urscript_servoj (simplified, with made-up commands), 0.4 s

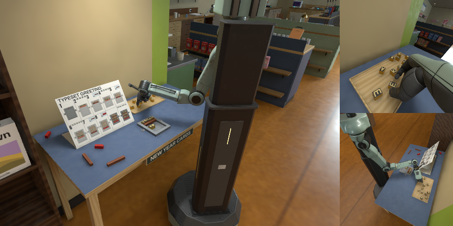R joints -74 13 88 -42 -87 105, 375 491 55, 20 34 -92, 89 -45 3, 17, tips 19 31 148, 20 82 149, 8 53 90, -13 48 80. Torso joints 721. Base. Camera -1082 460 835, 85 -12 -51, -11 -99 4
servoj([-1.2877, 0.2267, 1.5334, -0.7364, -1.5140, 1.8333])
rq_move(217)
set_thumb([0.019, 0.031, 0.148])
set_index([0.020, 0.082, 0.149])
set_middle([0.008, 0.053, 0.090])
set_ring([-0.013, 0.048, 0.080])
set_torso([0.721])
set_base([0.000, 0.000, 0.0000])

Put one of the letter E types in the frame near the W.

servoj([-1.2857, 0.2387, 1.4948, -0.7532, -1.5005, 1.8738])
set_index([0.020, 0.081, 0.149])
set_middle([0.008, 0.053, 0.089])
set_ring([-0.013, 0.048, 0.079])
set_base([0.000, 0.000, -0.0001])
